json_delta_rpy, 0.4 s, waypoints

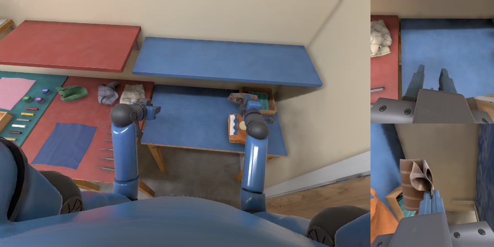R 621 -234 1000, 96 -1 -29, 29 0 96, 4. L 504 191 1016, 68 -18 -71, -26 -97 0, 31. Base. Camera 98 7 1585, 51 6 -86, 11 -99 0

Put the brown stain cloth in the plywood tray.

{"right": {"position": {"x": 113.7, "y": -108.0, "z": -9.1}, "rotation": {"roll": -0.1, "pitch": 0.1, "yaw": -0.2}, "grip": 0.00}, "left": {"position": {"x": 0.0, "y": 0.0, "z": -0.2}}, "base": {"forward": -0.1, "left": 0.0, "turn_left": 0.0}}
